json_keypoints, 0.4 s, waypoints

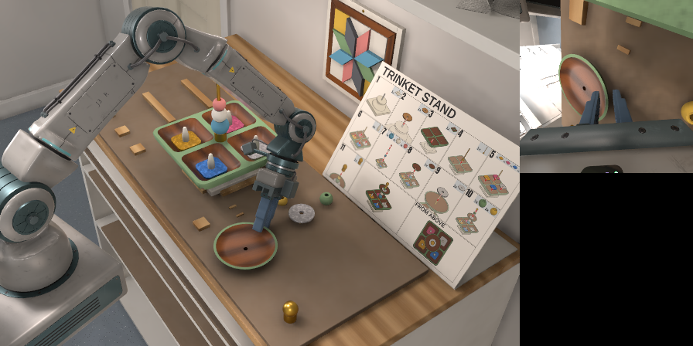R 452 -233 34, -59 -9 -80, 79 12 -60, 20. Base. Camera -283 -844 995, 58 49 -65, 64 -77 0
{"arm": {"points": [523.7, -222.1, 129.7, 436.7, -235.7, 45.8, 468.2, -230.9, 21.8]}, "base": [0.0, 0.0, 0.000]}

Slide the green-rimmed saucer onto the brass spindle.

{"arm": {"points": [523.5, -222.0, 128.7, 444.4, -234.4, 38.8, 460.2, -232.0, 26.7]}, "base": [-0.3, 0.0, -0.001]}
